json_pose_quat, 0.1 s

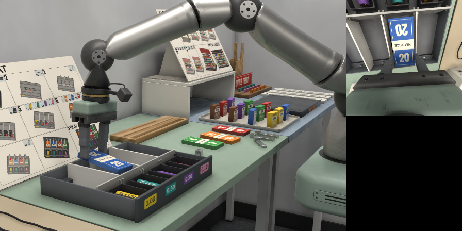R 547 450 80, 0 9 -100, -1 100 9, 55. Base. Camera -153 1290 415, 49 -84 -22, -86 -50 2
{"arm": {"position": [0.547, 0.450, 0.080], "rotation": [0.001, -0.003, 0.999, 0.044], "gripper": 0.055}, "base": [0.000, 0.000, 0.000]}

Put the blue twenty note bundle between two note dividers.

{"arm": {"position": [0.547, 0.450, 0.073], "rotation": [0.001, -0.002, 0.999, 0.045], "gripper": 0.045}}
